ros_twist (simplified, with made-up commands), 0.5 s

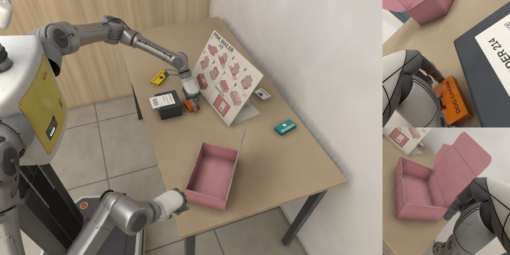R 489 -202 985, 17 12 -98, 79 57 21, 25, tips 14 22 134, 16 80 135, 6 46 80, -11 44 71. L 567 454 817, 7 4 -100, -44 90 1, 55, tips 11 -3 134, 16 -100 136, 7 -47 80, -11 -43 71. Base. Camera 519 -635 1884, 3 66 -75, 100 -4 0

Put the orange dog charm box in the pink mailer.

right_twist: {linear: {x: 0.000, y: -0.001, z: 0.000}, angular: {x: 0.00, y: 0.00, z: 0.00}}
right_gripper: {position: 0.025}
right_thumb: {thumb_x: 0.000, thumb_y: 0.000, thumb_z: 0.000}
right_index: {index_x: 0.000, index_y: 0.000, index_z: 0.000}
right_middle: {middle_x: 0.000, middle_y: 0.000, middle_z: 0.000}
right_ring: {ring_x: 0.000, ring_y: 0.000, ring_z: 0.000}
left_twist: {linear: {x: 0.001, y: -0.002, z: -0.003}, angular: {x: -0.01, y: 0.00, z: 0.00}}
left_gripper: {position: 0.043}
left_thumb: {thumb_x: 0.001, thumb_y: -0.013, thumb_z: 0.000}
left_index: {index_x: 0.000, index_y: 0.013, index_z: -0.001}
left_middle: {middle_x: 0.000, middle_y: 0.000, middle_z: 0.000}
left_ring: {ring_x: 0.000, ring_y: 0.000, ring_z: 0.000}
cmd_vel: {linear: {x: 0.000, y: 0.000}, angular: {z: 0.000}}
